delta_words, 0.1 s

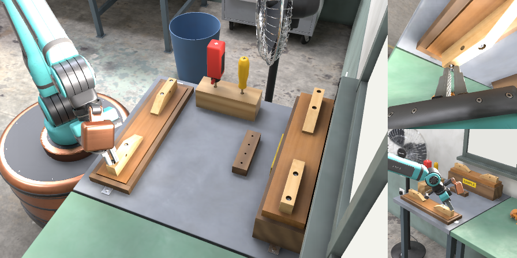R -234 722 574, 29 86 -42, 82 0 57, 8. Camera 800, -3 73 68, 100 3 0

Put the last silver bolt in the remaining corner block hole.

R right 0 open 12
